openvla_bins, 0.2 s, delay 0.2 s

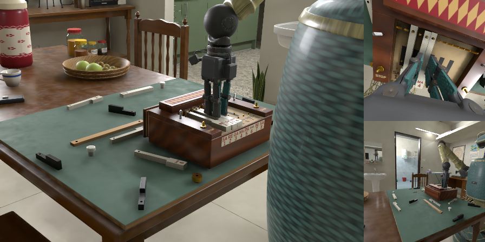R 93 -35 1137, -3 93 37, 69 -25 68, 17. Base. Camera 508, 3 -93 -36

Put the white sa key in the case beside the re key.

123 115 124 128 125 127 38 128 128 128
